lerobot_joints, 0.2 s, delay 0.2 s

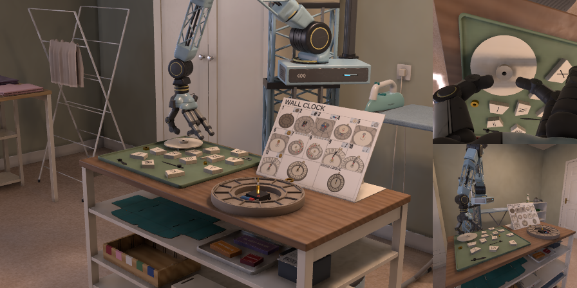R joints 68 47 -17 119 41 22 -167, 150 -541 59, 3 3 -100, 66 75 4, 42, tips 0 -34 158, 30 125 157, 0 31 160, -30 119 162. Torso joints 628. Base. Camera 2711 -592 708, -96 7 -26, 7 100 0
{"j1.pos": 67.6, "j2.pos": 46.9, "j3.pos": -16.6, "j4.pos": 118.7, "j5.pos": 41.0, "j6.pos": 21.8, "j7.pos": -167.1, "grip.pos": 27, "thumb_x.pos": 0.0, "thumb_y.pos": -33.8, "thumb_z.pos": 158.1, "index_x.pos": 30.3, "index_y.pos": 124.8, "index_z.pos": 156.8, "middle_x.pos": 0.0, "middle_y.pos": 31.2, "middle_z.pos": 160.1, "ring_x.pos": -30.3, "ring_y.pos": 118.9, "ring_z.pos": 162.0, "t1.pos": 627.5, "forward.pos": 0.0, "left.pos": 0.0, "turn_left.pos": 0.0}

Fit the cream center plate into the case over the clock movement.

{"j1.pos": 69.4, "j2.pos": 46.6, "j3.pos": -14.3, "j4.pos": 118.6, "j5.pos": 37.2, "j6.pos": 20.6, "j7.pos": -163.7, "grip.pos": 28, "thumb_x.pos": 0.0, "thumb_y.pos": -34.2, "thumb_z.pos": 158.2, "index_x.pos": 30.3, "index_y.pos": 124.6, "index_z.pos": 157.1, "middle_x.pos": 0.0, "middle_y.pos": 31.5, "middle_z.pos": 160.2, "ring_x.pos": -30.3, "ring_y.pos": 124.5, "ring_z.pos": 156.4, "t1.pos": 626.5, "forward.pos": 0.0, "left.pos": 0.0, "turn_left.pos": 0.0}
